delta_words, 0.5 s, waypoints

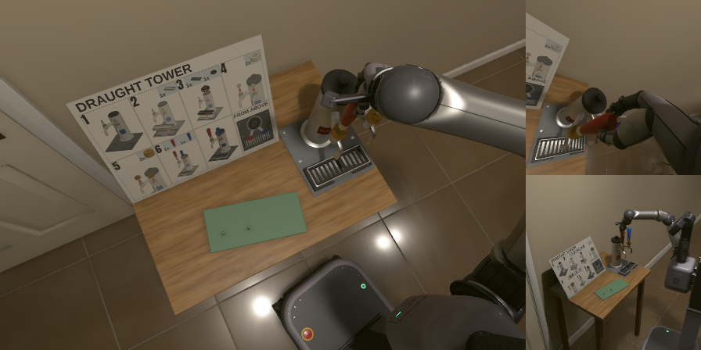R 208 526 315, 0 100 -1, 24 1 97, 25, tips 12 20 104, 20 57 105, 6 58 105, -9 35 49. Base. Camera 1668, 6 95 31, 100 -7 0

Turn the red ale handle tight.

R left 1 near 2 ccw 19 open 9t500495500i500506500m500504500r500499500 B500500500
